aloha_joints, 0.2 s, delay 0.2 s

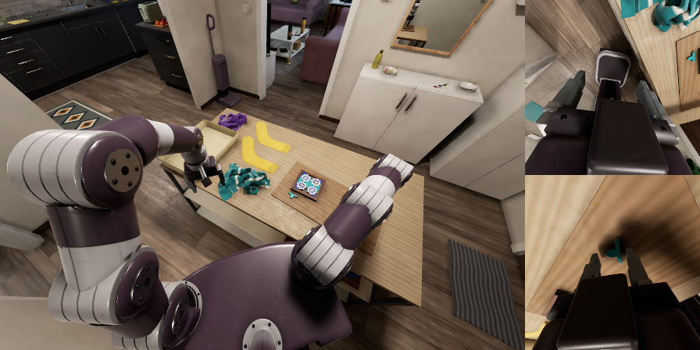R joints 64 72 10 60 0 37 27, 282 -643 48, 0 0 -100, -100 1 0, 48. L joints -20 15 12 105 0 48 20, 409 62 333, 0 0 -100, 0 -100 0, 94. Torso joints 770. Base. Camera 12 -24 876, 57 -17 -81, -29 -96 0
[-0.343, 0.265, 0.207, 1.828, 0.001, 0.842, 0.343, 1.00, 1.116, 1.263, 0.179, 1.050, -0.001, 0.652, 0.464, 0.51, 0.770, 0.000, 0.000, 0.000]

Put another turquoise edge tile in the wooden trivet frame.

[-0.344, 0.266, 0.207, 1.827, 0.001, 0.843, 0.343, 1.00, 1.115, 1.292, 0.180, 1.030, -0.002, 0.642, 0.466, 0.41, 0.770, 0.000, 0.000, 0.000]
